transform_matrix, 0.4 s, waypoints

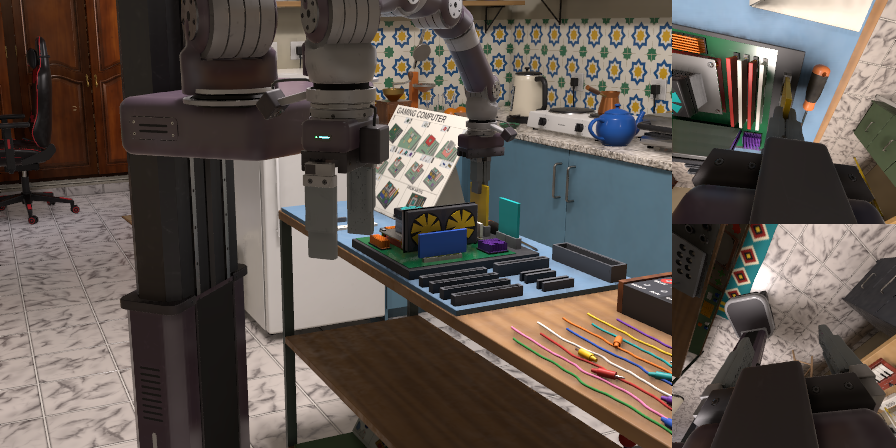R 291 -377 296, 0 0 -100, 0 -100 0, 94. L 195 693 139, 0 1 -100, 71 71 0, 6. Base. Camera 608 -1157 512, -37 90 -24, 92 38 -1
right matrix: 1.000 0.000 -0.002 0.291 0.000 -1.000 0.000 -0.377 -0.002 0.000 -1.000 0.296; gripper: 0.094
left matrix: -0.707 0.707 -0.001 0.195 0.707 0.707 0.005 0.693 0.004 0.003 -1.000 0.139; gripper: 0.006
base: 0.000 0.000 0.000

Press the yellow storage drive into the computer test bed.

right matrix: 1.000 0.000 -0.003 0.291 0.000 -1.000 0.002 -0.377 -0.003 -0.002 -1.000 0.296
left matrix: -0.707 0.707 -0.001 0.195 0.707 0.707 0.006 0.693 0.005 0.004 -1.000 0.122; gripper: 0.000
